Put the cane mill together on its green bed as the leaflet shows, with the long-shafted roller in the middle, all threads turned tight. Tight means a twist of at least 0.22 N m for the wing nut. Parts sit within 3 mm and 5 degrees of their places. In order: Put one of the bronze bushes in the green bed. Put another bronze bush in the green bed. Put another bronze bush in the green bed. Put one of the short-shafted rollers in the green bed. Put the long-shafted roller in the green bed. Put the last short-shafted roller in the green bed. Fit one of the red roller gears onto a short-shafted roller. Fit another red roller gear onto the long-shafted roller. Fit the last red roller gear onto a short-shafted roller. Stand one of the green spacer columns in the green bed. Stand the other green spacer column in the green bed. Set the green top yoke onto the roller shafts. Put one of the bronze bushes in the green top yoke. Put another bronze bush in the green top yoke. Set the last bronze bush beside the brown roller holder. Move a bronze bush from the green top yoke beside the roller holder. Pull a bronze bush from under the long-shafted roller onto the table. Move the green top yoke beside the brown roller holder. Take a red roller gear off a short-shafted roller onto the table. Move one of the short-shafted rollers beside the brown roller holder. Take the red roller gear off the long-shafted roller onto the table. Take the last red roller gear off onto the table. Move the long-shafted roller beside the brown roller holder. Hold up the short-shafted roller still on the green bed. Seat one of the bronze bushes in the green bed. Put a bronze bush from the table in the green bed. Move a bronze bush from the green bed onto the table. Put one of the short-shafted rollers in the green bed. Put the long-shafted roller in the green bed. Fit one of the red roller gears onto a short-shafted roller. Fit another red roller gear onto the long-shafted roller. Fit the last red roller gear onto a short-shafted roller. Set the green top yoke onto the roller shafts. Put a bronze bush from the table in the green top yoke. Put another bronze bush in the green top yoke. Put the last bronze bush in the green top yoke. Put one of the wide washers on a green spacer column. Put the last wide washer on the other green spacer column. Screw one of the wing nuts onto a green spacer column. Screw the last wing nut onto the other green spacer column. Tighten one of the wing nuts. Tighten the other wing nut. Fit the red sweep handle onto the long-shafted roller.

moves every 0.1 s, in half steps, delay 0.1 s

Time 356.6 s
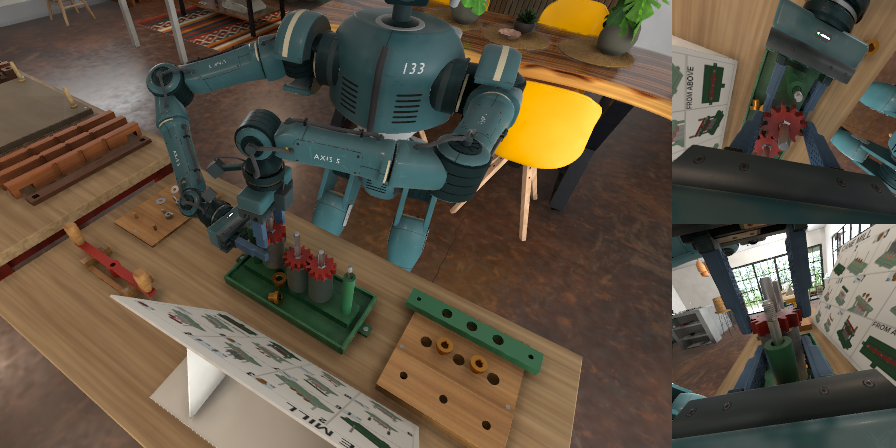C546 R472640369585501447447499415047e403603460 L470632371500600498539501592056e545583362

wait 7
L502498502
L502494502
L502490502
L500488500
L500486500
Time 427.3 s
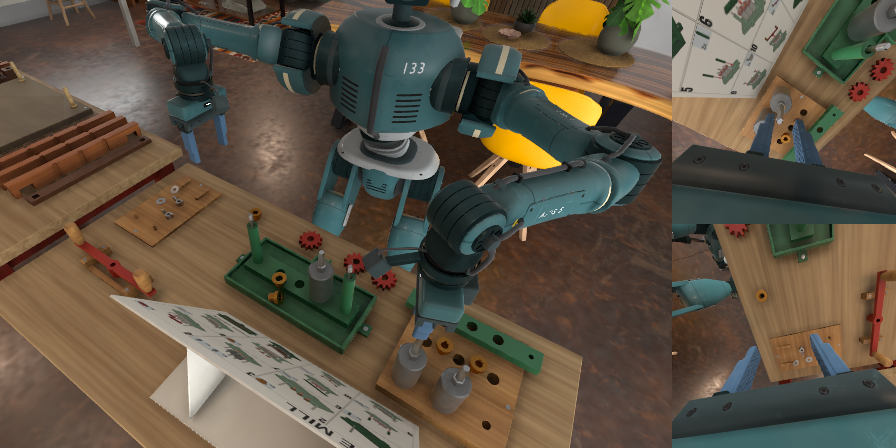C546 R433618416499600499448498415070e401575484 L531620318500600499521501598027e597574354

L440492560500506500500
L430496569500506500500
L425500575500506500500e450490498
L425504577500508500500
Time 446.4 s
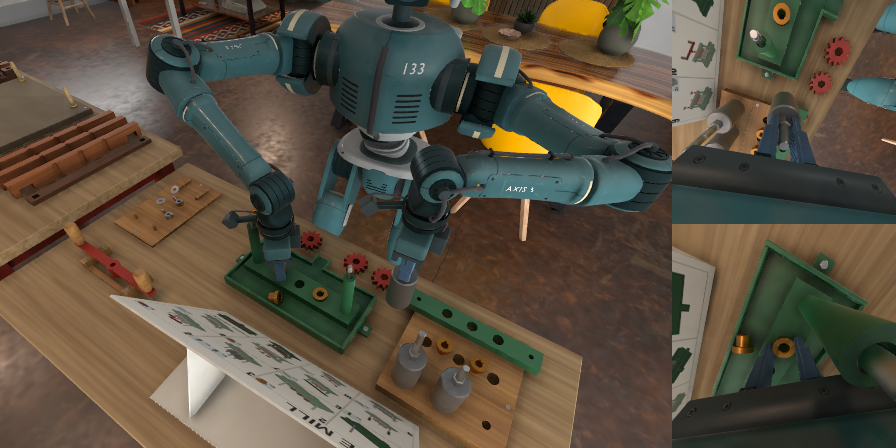C546 R474659368500600499486501599029e426573417 L532630348500600499544501590016e608579356

hold
hold
R500502502500500500512
hold
hold
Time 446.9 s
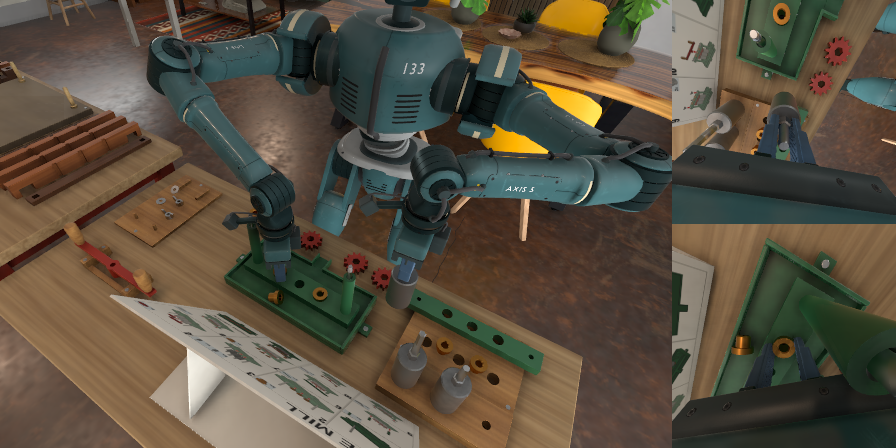C546 R474659368500600499486501599033e426573417 L532630348500600499544501590016e608579356

hold
R500492500500500500503
R500482500
R500472504
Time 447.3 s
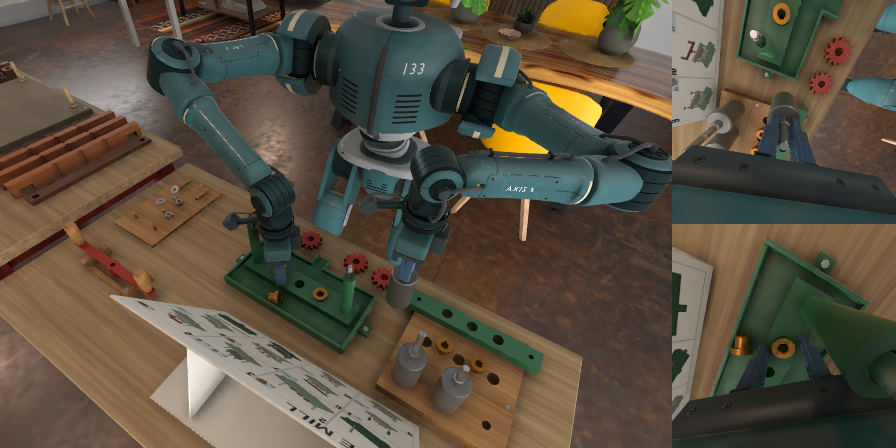C546 R474659368500600500486500599044e426573417 L532630348500600499544501590016e608579356

R500466508500498500500
R503464514500496500500
R505468520500494500500
R503474530500492500500
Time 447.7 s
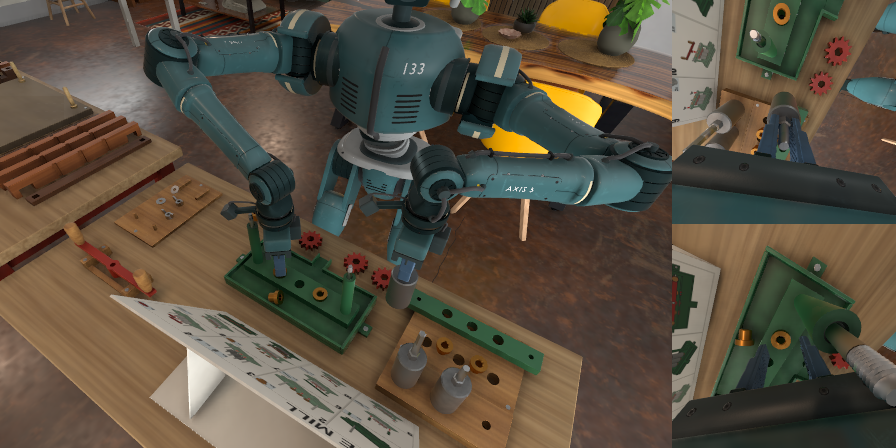C546 R474652370500600499484500599044e425569419 L532630348500600499544501590016e608579356

R501480538500490500500
R500484546500488500500
R498490552500486500500
R494494558500486500500
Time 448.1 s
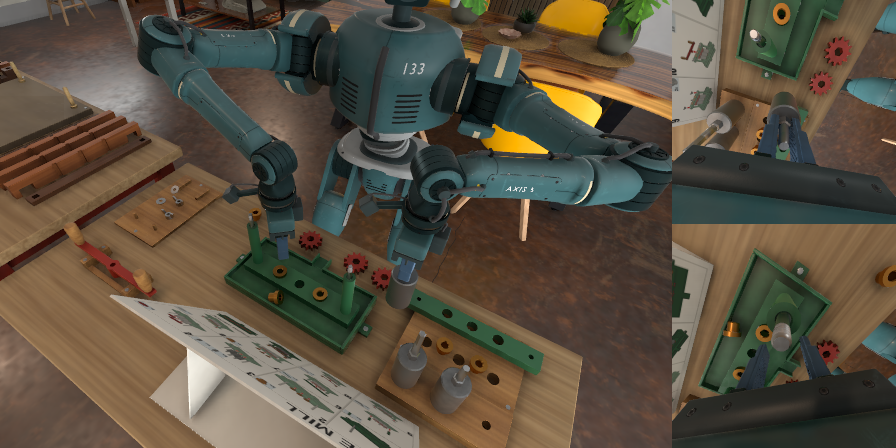C546 R474648377500600499477501597044e421566424 L532630348500600499544501590016e608579356

R488500562500484500500e475490537
R482504565500482500500
R478506567500482500500
R472510567502482500500
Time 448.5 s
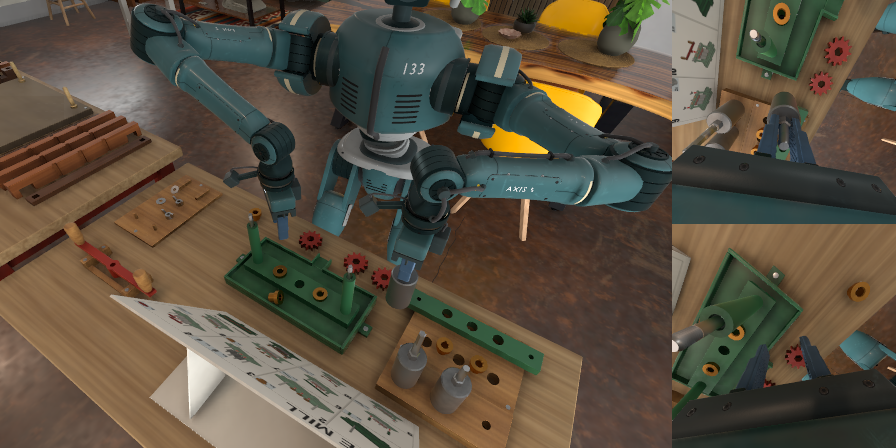C546 R472648390500600499465501594044e416564432 L532630348500600499544501590016e608579356

R468512563502482500500
R464514561500480500500
R460516561500480500500
R456518558500482500500e467534577
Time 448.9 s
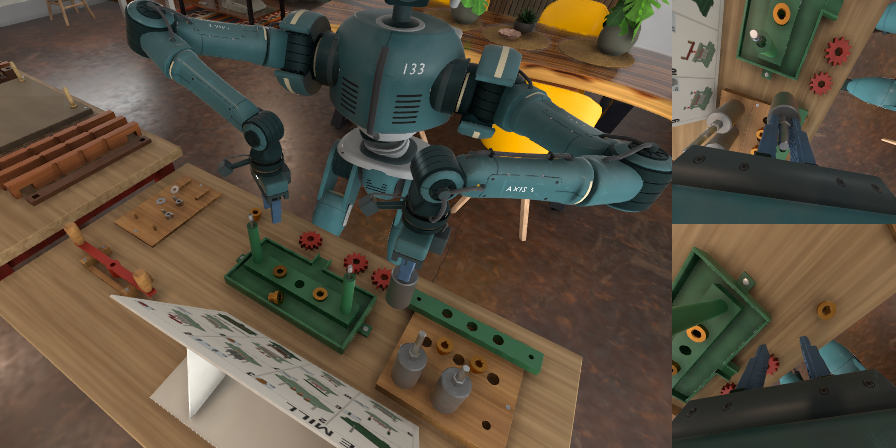C546 R465650404500600499452501588044e408567445 L532630348500600499544501590016e608579356

R452518550500482500500e469542585
R455518540502484500500e477546577
R467516527502488502500
R479514517500494502500
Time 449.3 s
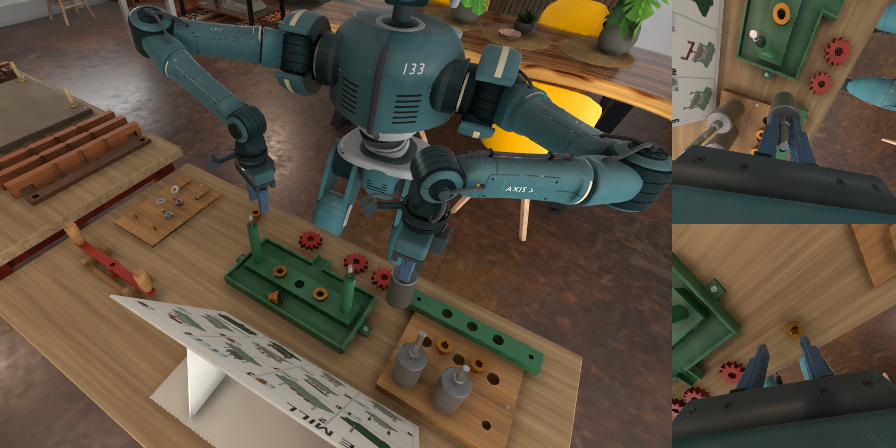C546 R455654415500600499441501581044e402575462 L532630348500600499544501590016e608579356

R488510508
R494506504500498500500
hold
hold
